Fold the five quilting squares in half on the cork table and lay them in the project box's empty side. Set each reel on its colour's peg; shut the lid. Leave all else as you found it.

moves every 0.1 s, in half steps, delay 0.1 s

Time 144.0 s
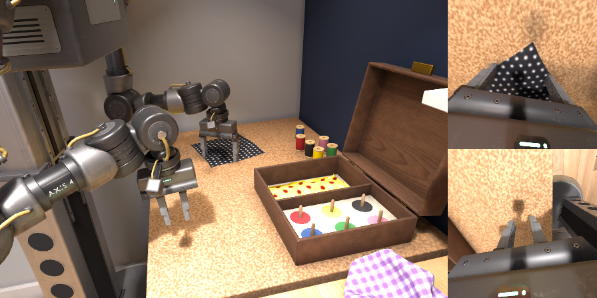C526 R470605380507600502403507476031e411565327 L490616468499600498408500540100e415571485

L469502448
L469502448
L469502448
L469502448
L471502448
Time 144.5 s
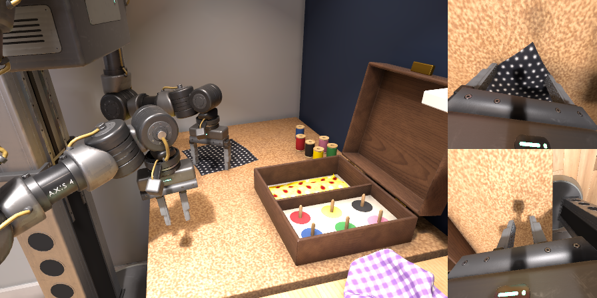C526 R470605380507600502403507476031e411565327 L483616457499600498408500540100e412571486

L471502448
L471502448
L469502448
L469502448
L469502448
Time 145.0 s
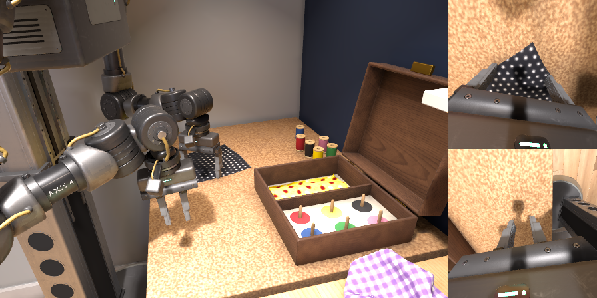C526 R470605380507600502403507476031e411564327 L476616445499600498408500540100e412571487

L471502448
L471502448
L475502454
L476502460
L484502471
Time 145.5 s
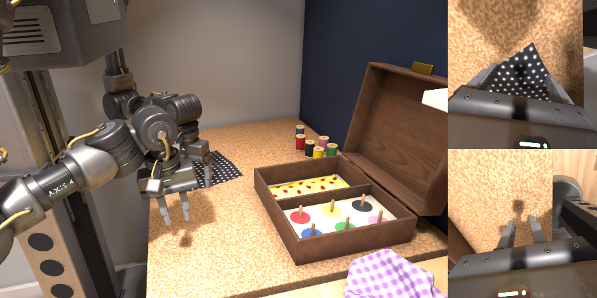C526 R470605380507600502403507476031e411565327 L470616434499600498408500540100e413571486

L489502479
L495502488
hold
hold
hold
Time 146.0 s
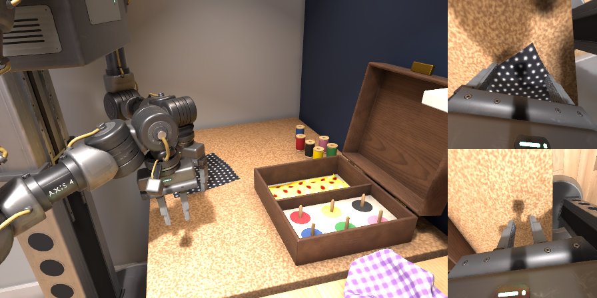C526 R470605380507600502403507476031e411564327 L468616430499600498408500540100e414571486

L498496498e500500502
L498490498498500500497e498500502
R498500504 L498476506498498500500e494500504
R495500510 L493468518496494502482e482500505
R490502531498496502500 L480468533494484504500e459498513
R485506551496492502500 L469476544490474503484
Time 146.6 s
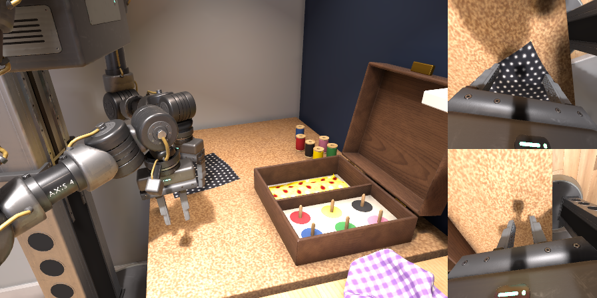C526 R470605381507600502403507476031e412565327 L467612432498600496407500538082e411571487

R482508567496490502500 L461484552488466503500
R481508571496490502500 L461490554486464503486
R481508573498490504500 L459494551488464503500
R481510571496490504500 L459498549488464501490
R483512573496490504500 L459502545490464499500
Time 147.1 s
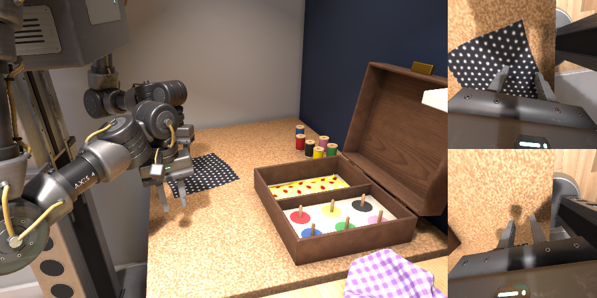C526 R466607395505600499405505469031e420568333 L458608442498599485401500514055e395568491

R485512575494490502500 L457506545490462499492
R485514575494488502500 L457510543492464499500
R486516569494488500500 L459512540494466500496
R488516561494490500500 L464514532496470500500
R491512550494492500500 L470514526496474498500
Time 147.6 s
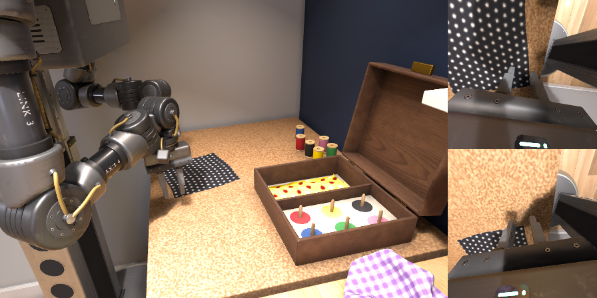C526 R462611414505600493409502459031e430571349 L447610454504597477402500481033e370558490

R494508536496494502500 L479512519498482498500
R495506520498496502500 L487508511500490500500
R497504510 L495506508502496500500
L498504504
hold
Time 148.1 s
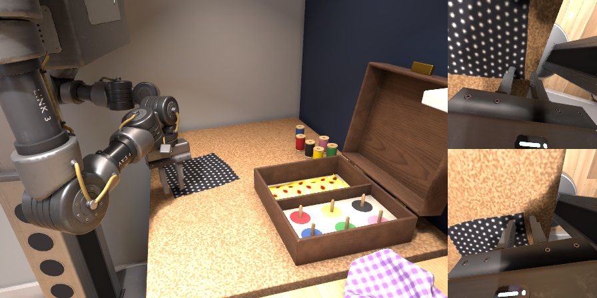C526 R461613421504599490410500456031e432571354 L443612457507597477405500470033e364554484

hold
hold
R502502502 L502502500
R506506504 L504504502
R508514504 L506512504
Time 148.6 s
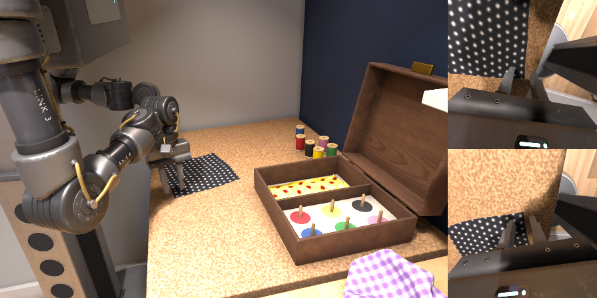C526 R461613421504599491410500456031e432571354 L444613457507597477405500470033e364554483

R506518502 L506518504
R502518502 L502518502
R500512502 L500514500
R500508500
R500506500500500500496 L500504502500500500494
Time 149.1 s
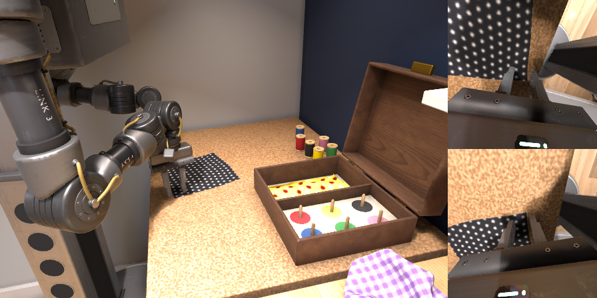C526 R462616422505599491410500456031e433571354 L444616458508597477405500470033e364553473

L502504502
R502504502500500500490 L504504502500500502489
R504504502 L502504502500500502500
R502504500498500502493 L500504502500500502492
R502504500 L502504502
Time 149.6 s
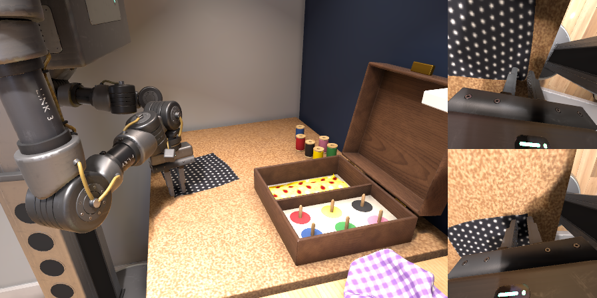C526 R462616422505599491410501456020e433571354 L445616458508597477405500470022e365553473

R502504500498500502496 L502504500500500502495
L504504500
R502506500500500500495 L504504500500500500495
R504506502500500500495 L506504502500500500495
R504506500 L504504502
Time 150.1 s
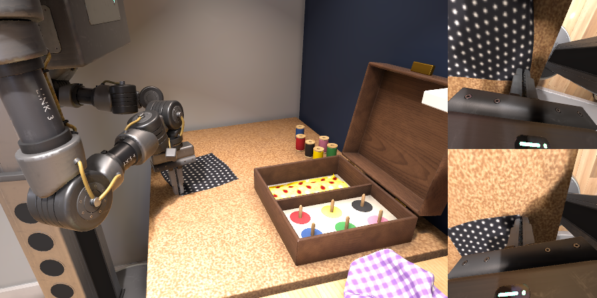C526 R463616422505599491410500456002e433571355 L446616458508597477405500470002e366553472

hold
hold
R504506500
hold
hold
R504500502 L504500502
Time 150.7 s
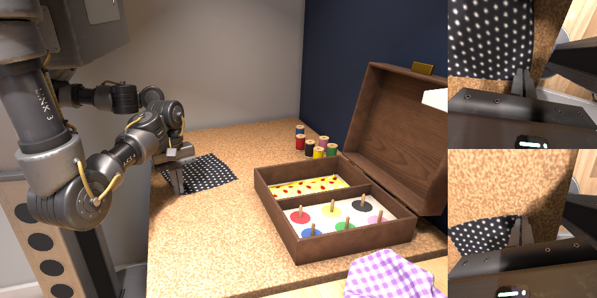C526 R463616422504599491410500456002e433571356 L446616458507597477405500470002e366554472

R506494502500500498500 L506492502
R510480505 L510480505
R512468505502500496500 L512468507500500498500
R512466507502500496500 L512470507e511512551
R508482503 L508482503e508508533
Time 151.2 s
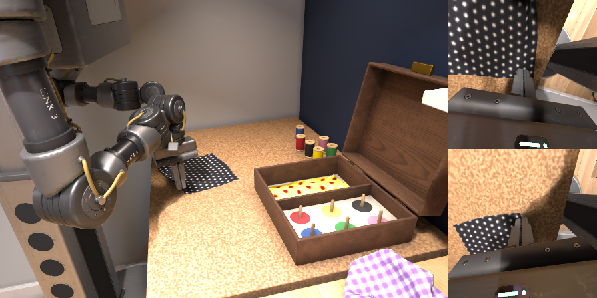C526 R465611424507599492410502456002e435571357 L448611460508597477405501470001e367556481

Le503504512
hold
hold
hold
hold
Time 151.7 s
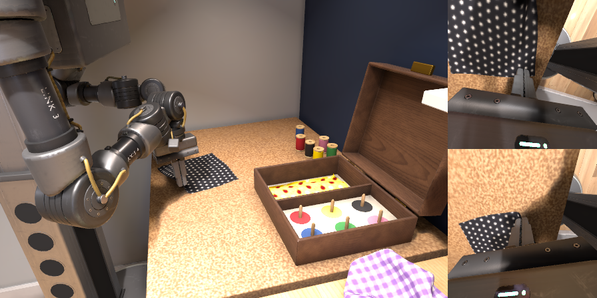C526 R466610424507599492410503456002e435571357 L449610460508597477405501470001e368557483

R500502500 L500500500500500500506
R498504498502500502500 L500500500500500500515
R494508496506500504500
R492512495510500507500 L500500500500500500519
R492514495510500507500
R492512495510500507500 L500500500500500500504
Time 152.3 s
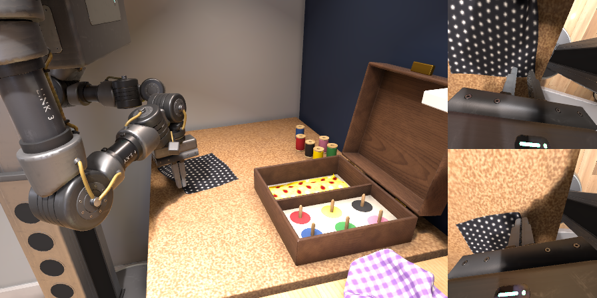C526 R465612423504600495410502456002e432571356 L449610460508597477405501470028e368557483

R494510496506500506500
R496506498504500504500
hold
hold
hold
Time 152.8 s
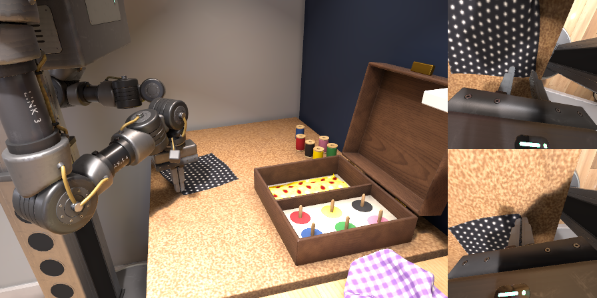C526 R464614422500600500410500456002e426571356 L449610460508597477405501470032e368557483

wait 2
L502500496e502502502
L503498492502500502500e502502500
L503498488e504502500
L503498486504498502500e504502496
L501500482504498502500e506504494
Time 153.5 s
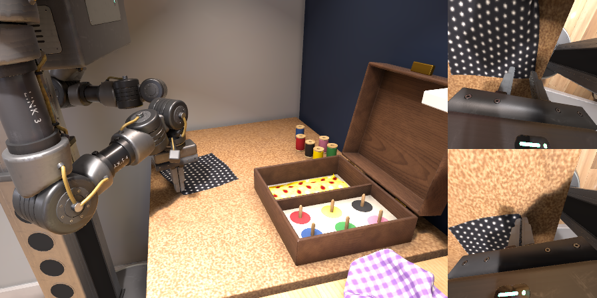C526 R464614422500600500410500456002e426571356 L449610459507597478405500470032e369557483

L497500484506498504500e506504494
L493500486506498504500e506504492
L489502487506498504500e506502492
L487504491508498503500e504502492
L486504495508498503500e504502494
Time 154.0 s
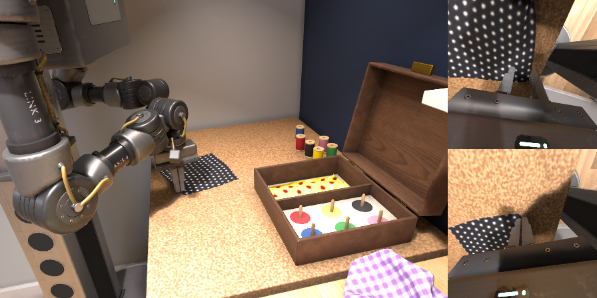C526 R464614422500600500410500456002e426571356 L448610455505598483405499468032e370558483

L486502497506498502500e504502494
L490502499506498502500e502502494
L492502499e502500494
Le500500496
L498502500500500500500
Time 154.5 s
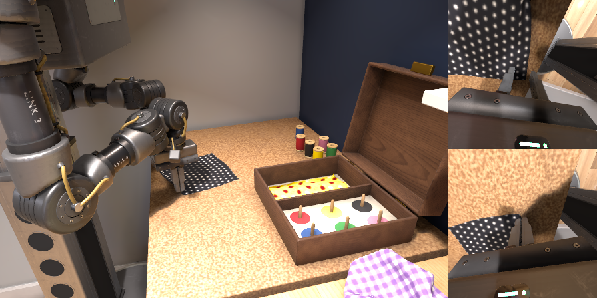C526 R464614422500600500410500456002e426571356 L445611455504599489406500466032e371558482

L500500500
R500500500
hold
hold
L500506502502498500500
L500512504502496500503
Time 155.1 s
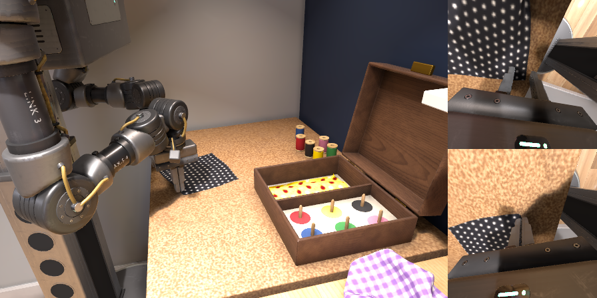C526 R464614422500600500410500456002e426571356 L445611455504599488406500466032e371559482

L500522506502494500500
L500526506
L500524504
L500516500
L500510498
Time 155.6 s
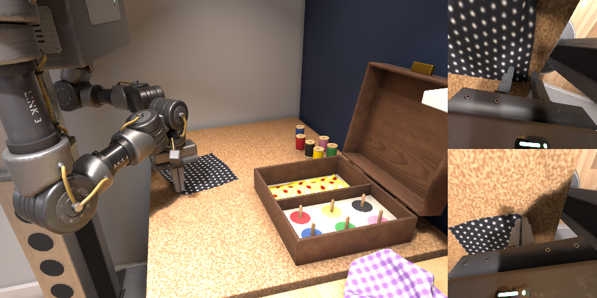C526 R464614423500600500410500456002e426571356 L445616456504599490407500463035e374560490

L500504500500500502495
L502504500500500502500
L502504500500500502489
L502504500500500500500
R500500500 L500504500500500500493
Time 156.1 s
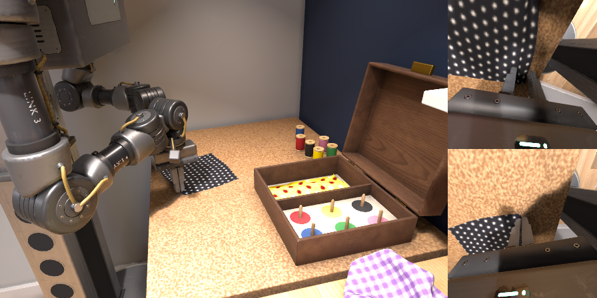C526 R464614422500600500410500456002e426571356 L446616456504599490407500463024e375561490

L502504500
L502504500500500502495
hold
L502504500500500502496
L504504502
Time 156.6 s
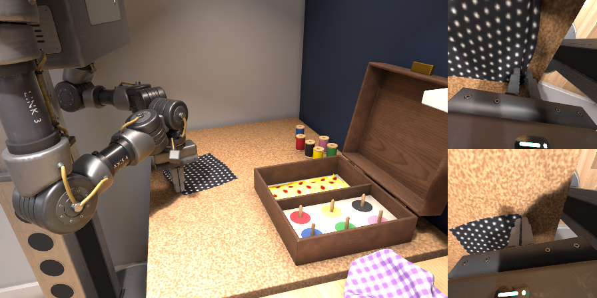C526 R464614422500600500410500456002e426571356 L446616456504599491407500463012e376561490

L504504502
hold
L506504502
hold
hold
